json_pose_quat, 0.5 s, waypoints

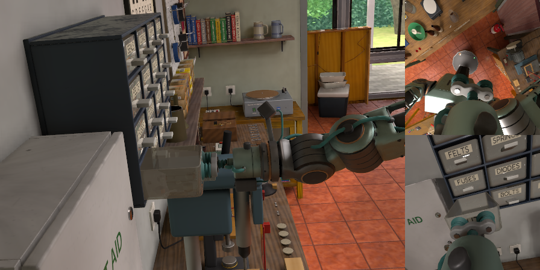R 611 -577 1404, 72 -70 0, -70 -72 0, 40. L 384 -56 1532, 0 0 -100, 0 -100 0, 40. Camera 1064 -27 1700, -61 -72 -32, -74 67 -8
{"right": {"position": [0.611, -0.577, 1.404], "rotation": [0.265, 0.655, -0.265, 0.656], "gripper": 0.040}, "left": {"position": [0.384, -0.056, 1.532], "rotation": [0.000, 1.000, 0.000, 0.001], "gripper": 0.040}}

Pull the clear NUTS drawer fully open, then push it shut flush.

{"right": {"position": [0.650, -0.614, 1.403]}, "left": {"position": [0.384, -0.058, 1.532]}}
